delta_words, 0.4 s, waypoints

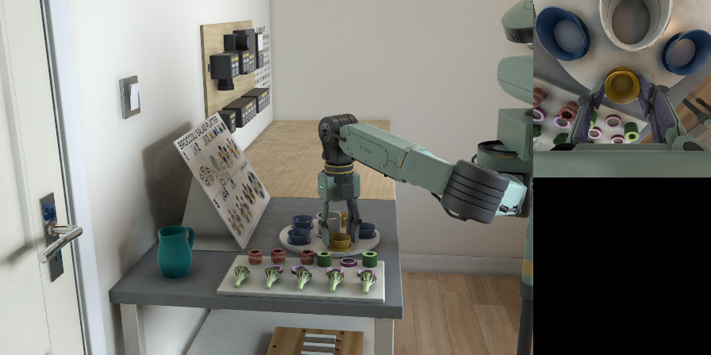R 150 503 1322, 0 100 0, 95 0 30, 54. Base. Camera 545, -1 26 96, 100 3 0

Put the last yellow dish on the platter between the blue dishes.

R down 2 tipaway 0 open 15
